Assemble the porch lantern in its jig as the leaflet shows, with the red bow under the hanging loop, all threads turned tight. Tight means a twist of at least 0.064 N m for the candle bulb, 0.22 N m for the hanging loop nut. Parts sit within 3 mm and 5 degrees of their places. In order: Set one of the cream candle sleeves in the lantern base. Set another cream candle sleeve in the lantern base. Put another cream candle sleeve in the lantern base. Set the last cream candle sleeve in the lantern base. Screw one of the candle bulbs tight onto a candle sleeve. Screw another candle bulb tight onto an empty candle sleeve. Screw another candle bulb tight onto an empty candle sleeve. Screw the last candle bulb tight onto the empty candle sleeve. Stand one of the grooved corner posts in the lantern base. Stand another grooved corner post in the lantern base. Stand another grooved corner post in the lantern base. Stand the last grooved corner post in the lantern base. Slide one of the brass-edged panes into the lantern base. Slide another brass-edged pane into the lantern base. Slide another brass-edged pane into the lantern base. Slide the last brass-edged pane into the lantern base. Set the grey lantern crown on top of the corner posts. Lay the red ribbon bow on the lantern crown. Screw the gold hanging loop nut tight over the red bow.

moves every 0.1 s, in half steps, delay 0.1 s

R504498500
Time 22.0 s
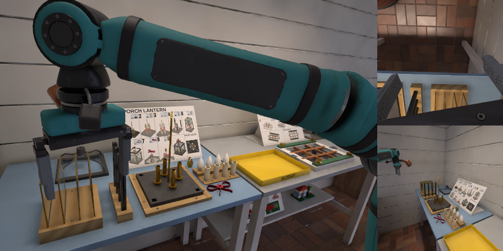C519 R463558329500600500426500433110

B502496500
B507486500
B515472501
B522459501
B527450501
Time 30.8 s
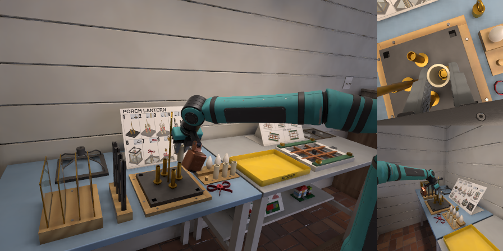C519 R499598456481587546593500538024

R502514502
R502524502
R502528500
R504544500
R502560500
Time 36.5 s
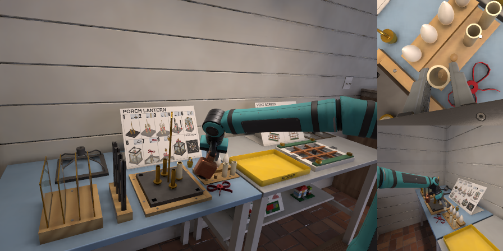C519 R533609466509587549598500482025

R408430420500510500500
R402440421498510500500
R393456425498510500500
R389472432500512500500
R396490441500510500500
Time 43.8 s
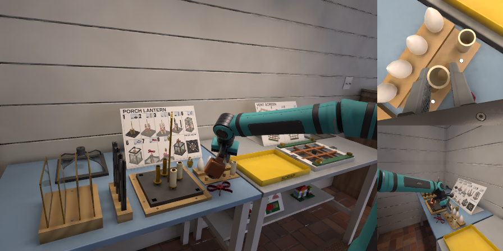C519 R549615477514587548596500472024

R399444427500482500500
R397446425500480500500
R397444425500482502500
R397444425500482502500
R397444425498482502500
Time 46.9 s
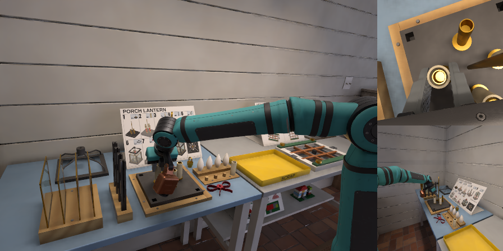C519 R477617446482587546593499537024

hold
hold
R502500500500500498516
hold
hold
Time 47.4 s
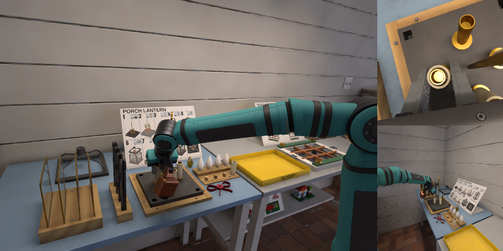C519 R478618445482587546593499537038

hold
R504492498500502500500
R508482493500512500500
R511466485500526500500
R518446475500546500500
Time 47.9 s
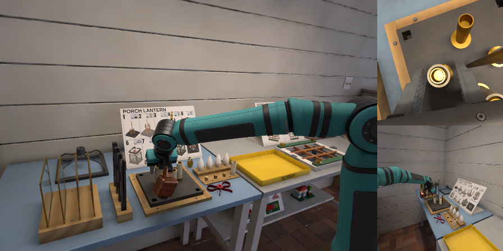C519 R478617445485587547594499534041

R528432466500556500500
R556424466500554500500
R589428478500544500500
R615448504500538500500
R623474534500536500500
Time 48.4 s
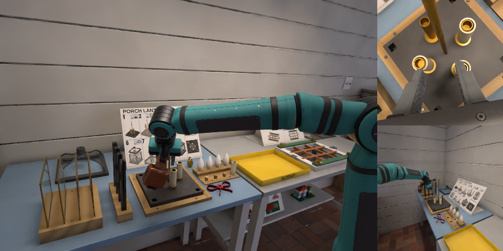C519 R489603439502587549600499498041

R620496558500538500500
R621506570500540500500
R619510572500542500500
R621510572500542500500
R619510574502542500500
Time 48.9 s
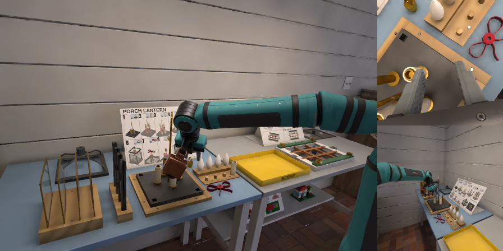C519 R515603451516587547595500469041

R619510574502540500500
R619512574502540500500
R617516572500540500500
R615524572500538498500
R611532572500536498500
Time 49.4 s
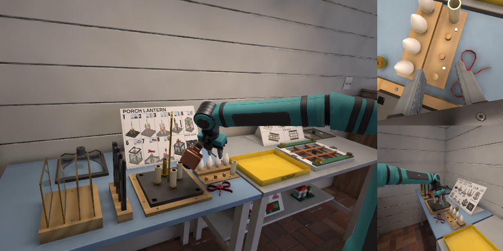C519 R540606467529587540581500442041

R603540571502532498500
R591544564502528500500
R568546549502518500500
R544542533
R523528518
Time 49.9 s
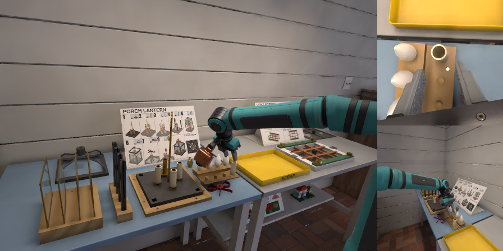C519 R560615480537587533567500426041

hold
hold
hold
R506512504500502500500
R511528509
R517542515
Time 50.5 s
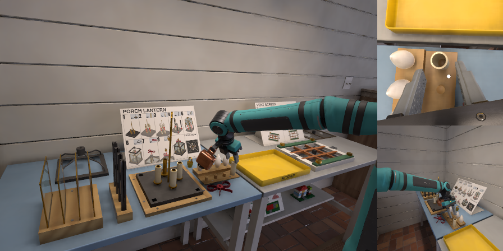C519 R562618482537587534567500426041

R519544517
R519538513
R515530511
R510516505
R504506502500500500480
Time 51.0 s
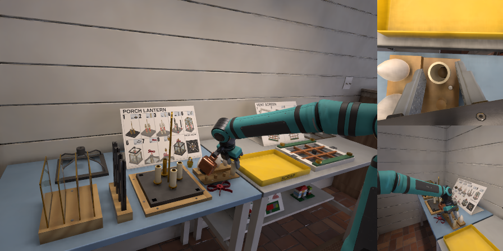C519 R565627485537587533566500425041

R502500500
hold
hold
R502494498
R502472498500500500495
R498446498500502500500
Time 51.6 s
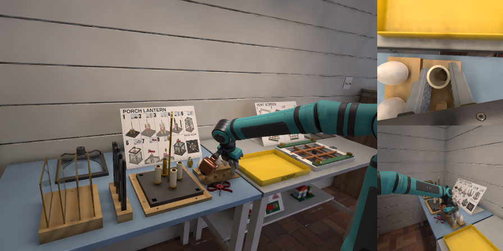C519 R566628486538587533566500425024

R485422493500516500500
R469414486500534500500
R448420480500554500500
R434430473500568498500
R420442470500576498500
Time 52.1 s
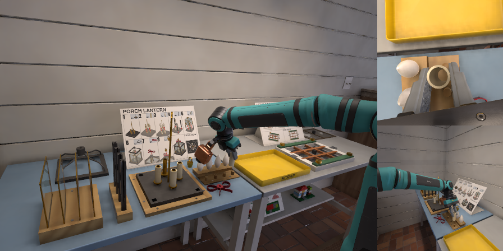C519 R561613484542587527553500415024

R409454466500578498500
R401462465500578500500
R393468463500578500500
R387472460498578500500
R379476458498578500500
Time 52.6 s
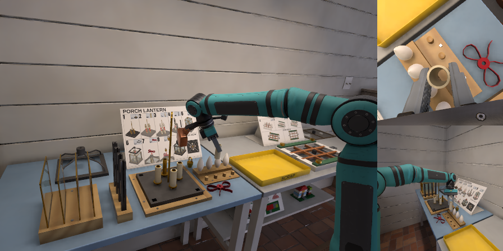C519 R541603477550587500499501400024

R375476455498578500500
R371476455498578500500
R368476453498578500500
R367478455498578500500
R369478457498576500500
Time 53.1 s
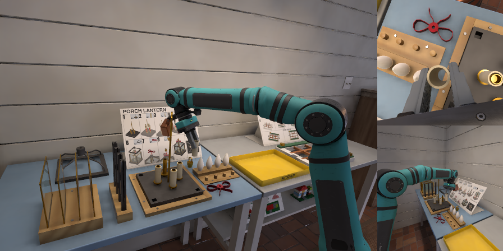C519 R513598468541587472444500417024

R375480461498574500500
R391486466500564500500
R412494472500552502500
R445510482500534502500
R471524490
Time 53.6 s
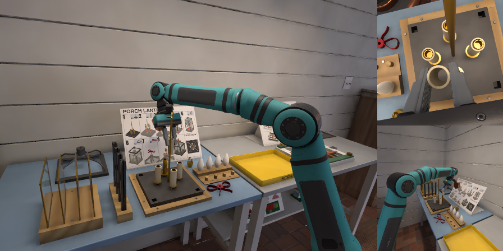C519 R488595460523587456410501455024

R492524497
hold
hold
hold
R504506500
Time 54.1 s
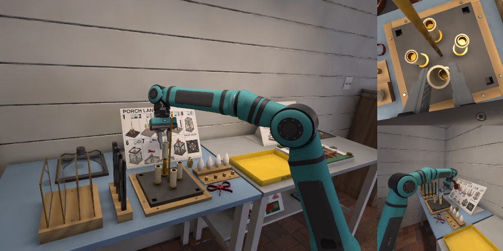C519 R484599459519587454407500462024

R504514498
R504522498
R504528498
R502544500500502498500
R502560500
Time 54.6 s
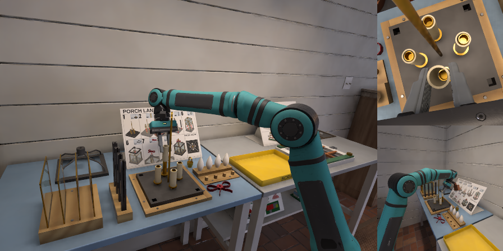C519 R484603459519587454407500462024

R502568500
R502566500
R502550500
R502536500502500500500
R502518500
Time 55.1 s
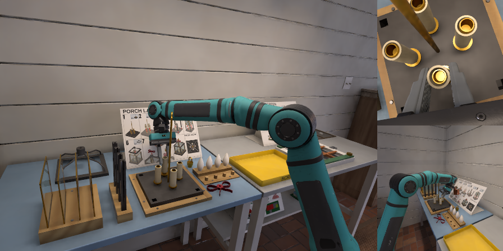C519 R484617459519586453407501463024

hold
R502500500500500500500
hold
hold
R502500500500500500517
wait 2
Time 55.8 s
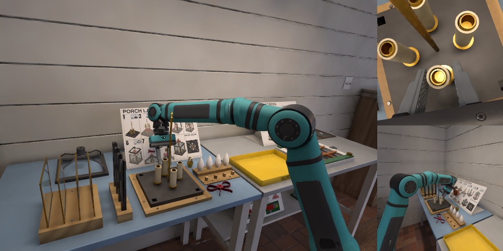C519 R484619459520586454407501463041

hold
R502484500
R502462500
R508438505500494500500
R523420514500484500500
R542426533500468500503
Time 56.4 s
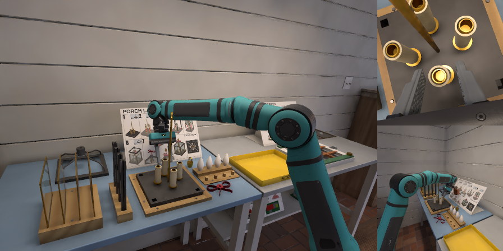C519 R484614459520586454407501462041

R564444554500450500500
R581470567500438500500
R591494574498432500500
R595516572498430500500
R595538570500430500500
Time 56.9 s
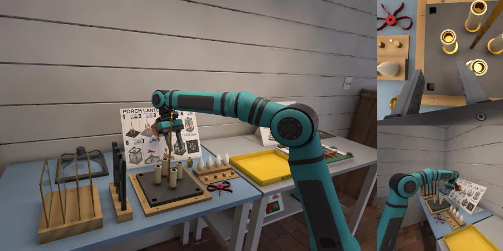C519 R497604470534587464426501432044

R591550564500434500500
R584554554500444500500
R567550537500458500500
R549544519502474500500
R530532506
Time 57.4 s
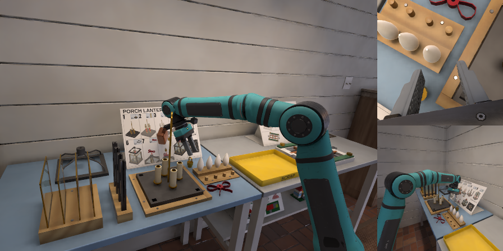C519 R515614483547586481464499407044

R516518501
R506506500
R502500498500500502500
hold
hold
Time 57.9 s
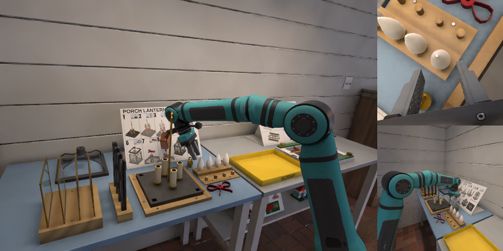C519 R519618484548586484469500405044

R510512497
R518528495
R526542492
R525544490
R523540490
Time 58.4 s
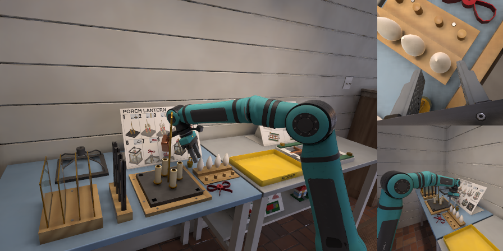C519 R521622483547587484469500405044

R520532493
R514520495
R508508497500500500483
hold
hold
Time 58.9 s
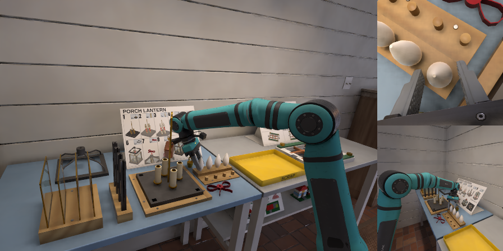C519 R525629482547587484469500405043

hold
R500494500
R500474498500500500496
R498450496500502500500
R489428483500514500500
R474416468500528500500
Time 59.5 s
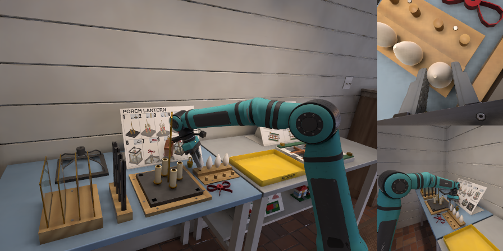C519 R524626482548587484469500405031

R454412449500546500500
R442412438500558500500
R435412428500564500500
R433414427498566500500
R433422425498566500500
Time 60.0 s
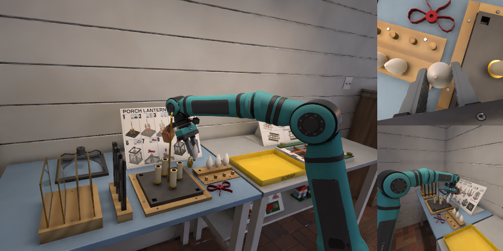C519 R515608471540587471440501420031

R437436426498564500500
R447464434498554500500
R462492443498542500500
R477516461498526502500
R488528479
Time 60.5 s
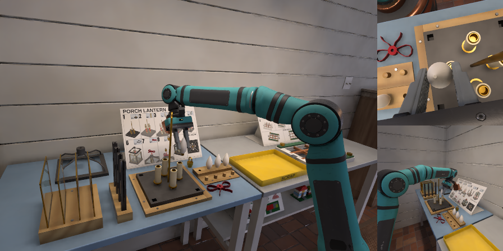C519 R502596457524587456412501453031

R498522494
R500512500500502500500
hold
hold
hold
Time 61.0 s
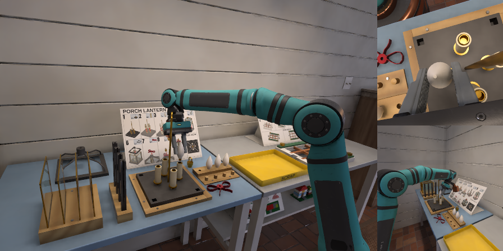C519 R500601454521587454409500459031

R504506498
R504514498
R504518498
R502516498502506502500
R500510498502544502500
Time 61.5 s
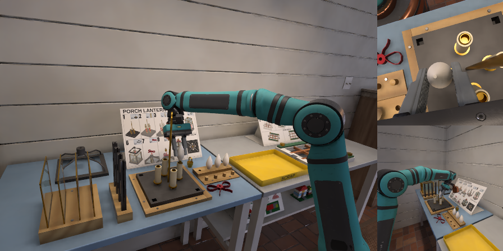C519 R500603454521586454409500459031

R500504498502590502500
R498502498502624502500
R498500500502634500500
R498500500500634498500
R498500502498634496500
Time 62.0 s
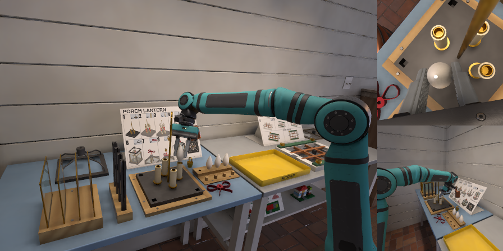C519 R499604454483587454405498531031

R500500502498636498500
R500500502498634498500
R502500502500626498500
R502500502498614498500
R504500500498580498500
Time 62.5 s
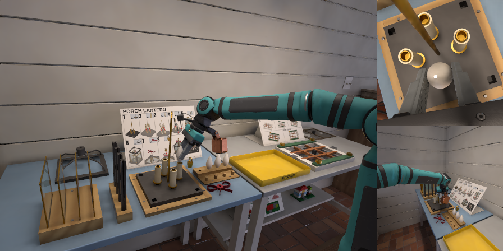C519 R498604455452587489474498597031

R504500500498540500510
R504500498498484498500
R504498496498438498500
R502498496498402498500
R502496494498380500500
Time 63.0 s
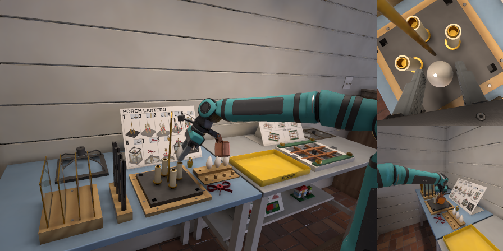C519 R498605455452587491480499598041

R504498494498368500500
R506498494498360500500
R508498495500356500500
R508498497500356500500
R508496497500356500500
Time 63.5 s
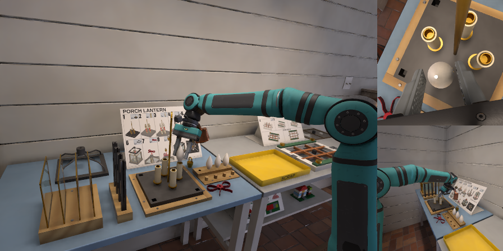C519 R499605454483588455406499534041

R508498497498356498500
R506496500498374498500
R504498500498418498500
R504496498500482500486
R502498498500554500500
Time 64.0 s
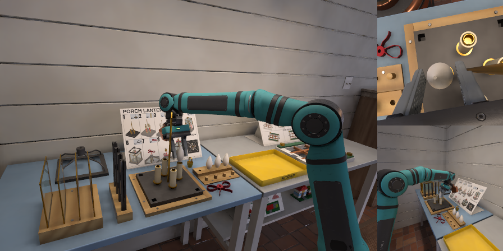C519 R500605454525587458415500448041

R500496498500608500500
R498496500500638500500
R498496500500646500500
R498498502500646498495
R498498502498644498500
